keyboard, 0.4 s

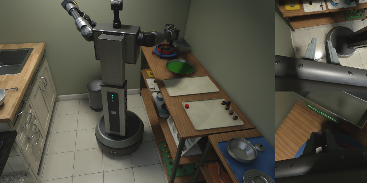R 423 942 2166, 39 76 52, 81 -1 -59, 24. L -321 865 1971, 63 77 -14, -22 1 -98, 24. Base. Camera 1061, 2 62 79, 100 -2 0

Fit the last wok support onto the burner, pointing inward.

R> d3 r41 s7 z6
